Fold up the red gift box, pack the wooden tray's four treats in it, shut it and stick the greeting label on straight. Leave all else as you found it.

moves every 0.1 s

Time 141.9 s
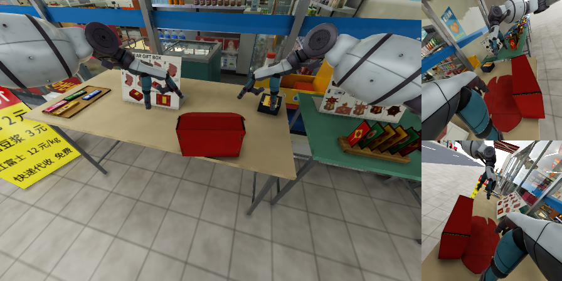C548 R545580376488599495410491543085t522486652i521630653m508555599e644549283 L450579379512599495410509458085t521514652i522370653m509446593e350523285 E500548

Rt500504501m500500494 Lt500497501
R501504506501498500500t500508501i500496501m500500496 L500504506501502500500t500492501i500504501
R501510515501496500500t500511501i500493502 L501510515501505501500t500489501i500507502
R500514522501495500500t500511500i500491501 L501515522501506501500t500488500i500509501
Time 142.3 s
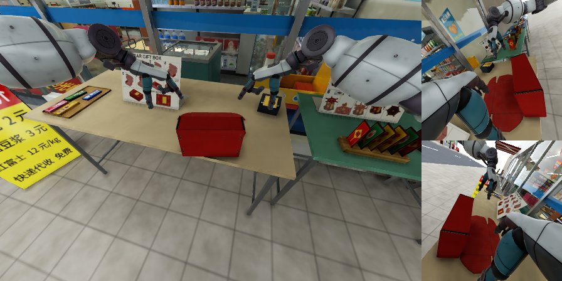C548 R545581378488599496409491541078t522493653i521627654m508555593e642551286 L450580381512599496409509460078t522508653i522373654m509446593e352525288 E500548

R500515525501494500500t500510500i500490501 L501516525501506500500t500489500i500510501
R500515524501494499500t500510500i500490500 L501515524501506500500t500489500i500510500e517509520
R500514523502494499500t500510500i500490500 L501514522501506500500t500490500i500510500e518507520
R501513522502494499500t500510497i500490500 L501514522502506501500t500490496i499510500
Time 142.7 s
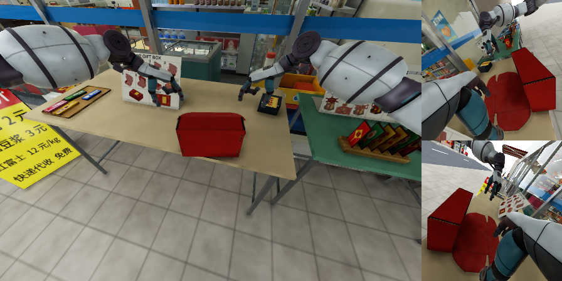C548 R546588389489599496406491532055t522507653i522612655m508555593e635554292 L450588392511599496405509470055t522492653i522388655m509446593e359529295 E500548

R501514522502495499500t501511490i500490496 L501516522502506501500t501490489i499510496
R500513523502495499500t502511483i501490490 L502514523502506500500t502489483i500510490
R500514523501494499500t502508484i502490486 L501515523502506500500t502493486i502510485
R500514523501494500500i501496491 L501515522502506501500t501496491i502504491e521509518
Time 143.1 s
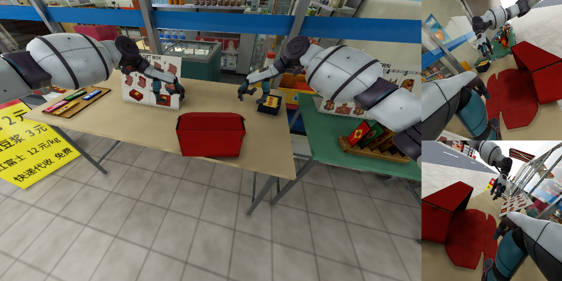C548 R546594398490599497403491524035t524521640i522598647m508555593e626557300 L451593401511599497403510478035t523479639i522401647m509446593e367535303 E500548

R500515522502494499500i501497492e480502516 L501516522502507501500i501504492e524507519
R501517520502495499500t500502499i500500501e481501514 L501517520501507501500t500498498i500500501
R501518518502495499500t500505499i500496502m500500497 L501519518501506501500t500495498i500504501m500500497
R500522514502494499500t499500501i500499498m500499500 L501522514502506501500t500501502i500500499m499500500
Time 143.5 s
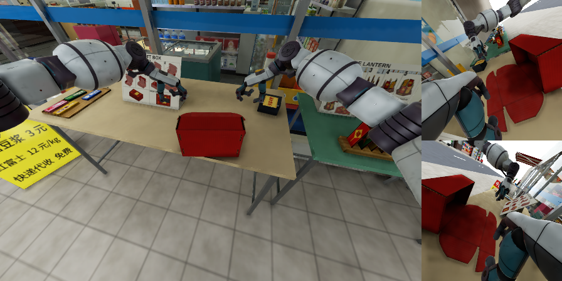C548 R546600407490599498402490516030t524524634i523595640m508555593e618558306 L451600410509600498401509489030t524475633i523405640m509446593e378539311 E500548

R500524510502494499500t500502502i501495497m500500499 L501525510502506501500t500498502i501505497m500500499
R500526506502494499500t500506500i501491496m500500497 L500526506502506501500t500494501i501509496m500500496
R500527503502494499500t501512497i502488496m500500496 L500527503502506500500t501489498i502511496
R500526501501496499500t501508498i501492497m500500496 L500526501501505500500t501492498m500500496e510512505
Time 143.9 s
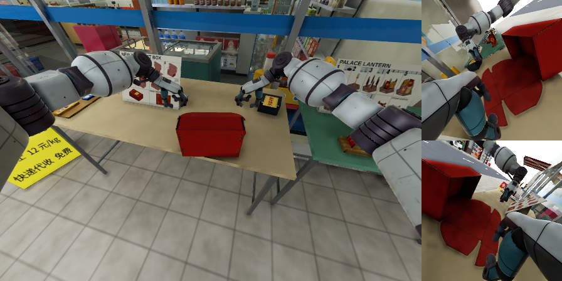C548 R546613411491600500401491505017t524532634i525584636m508554589e611563309 L451612414509600500400509499018t524469634i525416636m509446588e384546314 E500548

R500526500501497500500t500496500i500504499m500500504e495508501 L500527499501503501500t500508499i499492499m500500505e507510504
R500527500t500490501i499510500 L500526500501502501500e506512502
R500527500t500490500i499510500 L500527500e506514501
R500521500500500499500t500494500 L500521500e504510501
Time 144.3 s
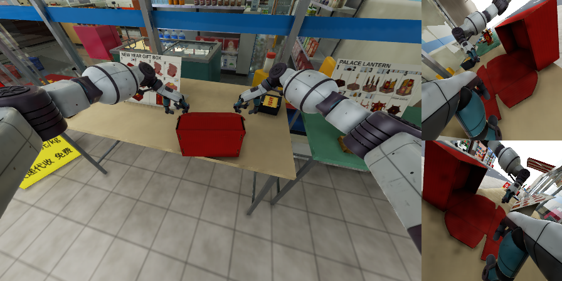C548 R546624412491600501400491502025t524526633i525590635m508554593e609567309 L451624414508600500400508503028t524476633i525408635m509446593e387551316 E500548

hold
hold
R500498499
L500500499
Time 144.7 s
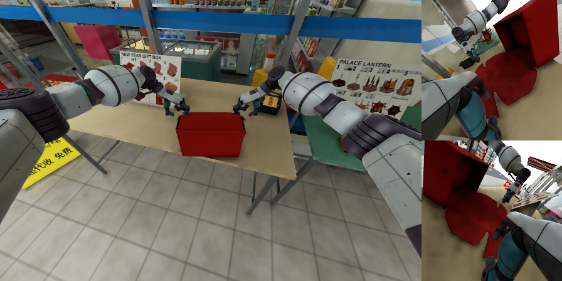C548 R546626411491600501400491502029t524524633i525592635m508554593e609568309 L451626414508600500400508503029t524476633i524408635m509446593e388552316 E500548

R500501500
hold
hold
L500500499
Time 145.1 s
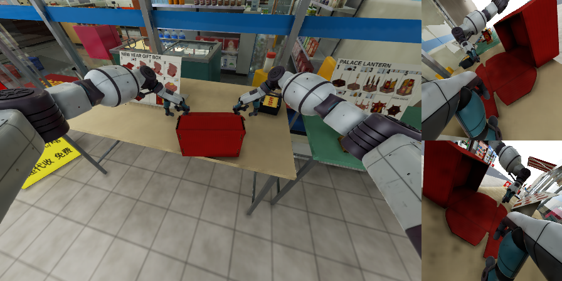C548 R546626411491600501400491502029t524524633i525592635m508554593e609568309 L451626414508600500400508503029t524476633i524408635m509446593e387552316 E500548

hold
hold
R500502500 L500502501
R501513502 L500513502
